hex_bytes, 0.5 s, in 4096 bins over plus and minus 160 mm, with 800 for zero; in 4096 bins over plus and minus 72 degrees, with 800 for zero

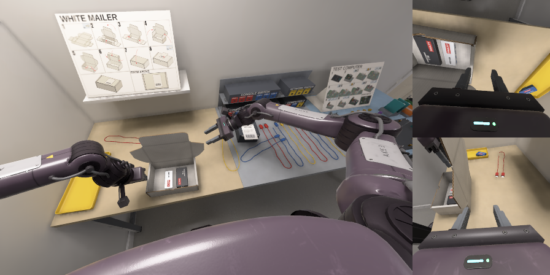R 9 533 424, -81 57 -11, -14 0 99, 55. L -291 577 225, -6 96 27, -98 0 -22, 46. Base. Camera 688, 0 79 62, 100 0 0

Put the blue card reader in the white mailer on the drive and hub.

8037FF8038008008007F362EDF38FE76B8025C8942800800800
